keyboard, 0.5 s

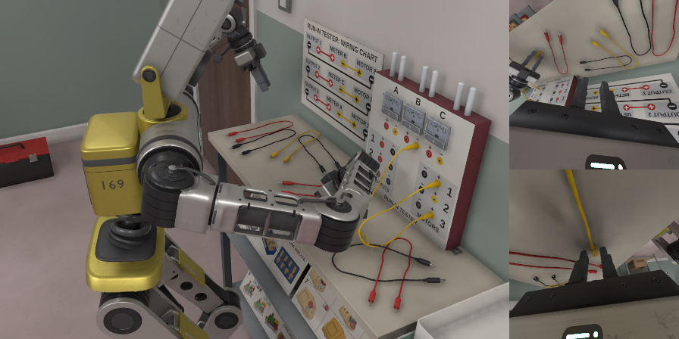R 161 778 1086, -39 82 43, -74 0 -67, 22. L 23 554 1373, 46 88 -9, 19 0 98, 23. Base. Camera 798, -1 52 85, 100 1 0

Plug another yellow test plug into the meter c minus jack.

R> f4 x22
